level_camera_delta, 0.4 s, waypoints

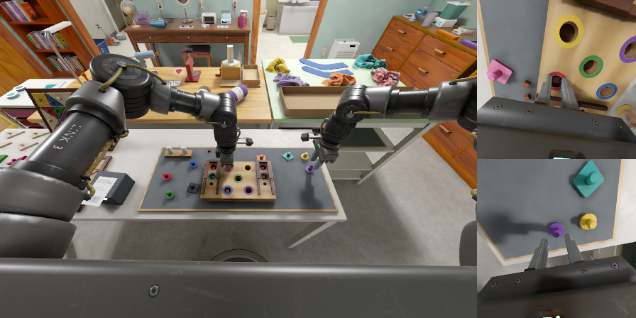R 324 547 392, 0 100 0, 1 0 100, 32. L -42 569 389, 0 100 0, -1 0 -100, 19. Base. Head 1 53. Camera 625, 0 80 60, 100 0 0

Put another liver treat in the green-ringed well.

R500500500500500501500 L500497500500499501509 B500500500
